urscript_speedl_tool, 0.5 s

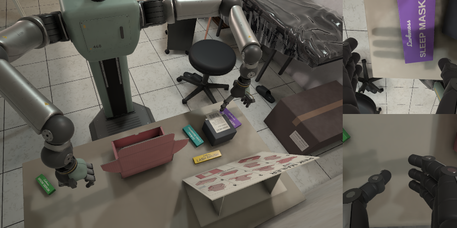R -272 779 239, -1 100 0, 92 1 38, 26, tips 0 -23 145, 23 21 147, 0 21 147, -23 21 147. L 389 833 666, 3 100 -7, -93 0 -36, 122, tips 0 71 145, 23 -69 147, 0 -69 147, -23 -69 147. Base. Camera 898, 6 81 58, 100 -7 0

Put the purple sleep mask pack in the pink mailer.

speedl(in_tool([-0.001, -0.001, 0.001, 0.00, 0.00, 0.00]), a=5) # right
rq_move(202) # right
set_thumb([0.000, 0.000, 0.000]) # right
set_index([0.000, 0.000, 0.000]) # right
set_middle([0.000, 0.000, 0.000]) # right
set_ring([0.000, 0.000, 0.000]) # right
speedl(in_tool([0.004, 0.038, 0.059, 0.01, -0.17, -0.21]), a=5) # left
rq_move(23) # left
set_thumb([0.000, -0.012, 0.004]) # left
set_index([0.000, 0.005, 0.002]) # left
set_middle([0.000, 0.005, 0.002]) # left
set_ring([0.000, 0.005, 0.002]) # left
set_base([0.000, 0.000, 0.000])
